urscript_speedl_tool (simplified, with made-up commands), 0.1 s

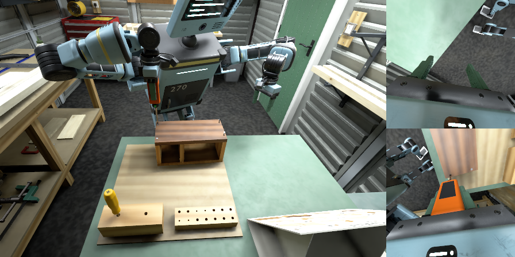R -139 351 648, 0 100 -1, 8 -1 -100, 42. L 361 463 783, 0 100 0, -51 0 86, 80. Base. Camera 1461, 3 63 78, 100 -4 0

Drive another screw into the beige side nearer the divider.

right: speedl(in_tool([-0.001, 0.004, 0.006, 0.00, 0.00, 0.00]), a=5)
right: rq_move(181)
left: speedl(in_tool([0.000, 0.000, 0.000, 0.00, 0.00, 0.00]), a=5)
left: rq_move(70)
set_base([0.000, 0.000, 0.00])
